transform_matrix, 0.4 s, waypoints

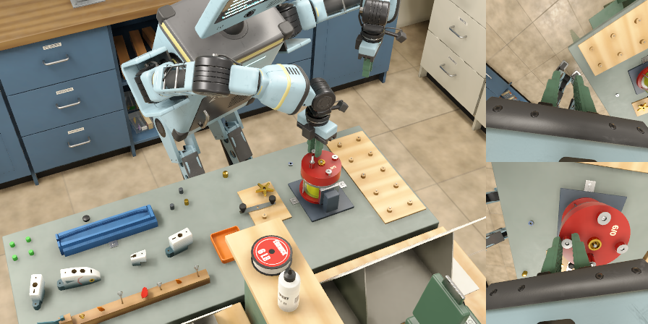R 464 20 135, 0 0 -100, 100 7 0, 17. L 367 328 220, 0 0 -100, 47 -88 0, 23. Base. Camera 1381 -948 1424, -56 43 -71, 62 78 -2
right matrix: -0.069 0.998 0.000 0.464 0.998 0.069 -0.001 0.020 -0.001 0.000 -1.000 0.135; gripper: 0.017
left matrix: 0.884 0.468 -0.002 0.367 0.468 -0.884 0.002 0.328 -0.001 -0.003 -1.000 0.220; gripper: 0.023
base: 0.000 0.000 0.000

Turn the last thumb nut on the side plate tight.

right matrix: 0.123 0.992 -0.005 0.464 0.992 -0.123 -0.009 0.019 -0.010 -0.004 -1.000 0.133; gripper: 0.000
left matrix: 0.884 0.468 -0.002 0.368 0.468 -0.884 0.002 0.327 -0.001 -0.003 -1.000 0.220
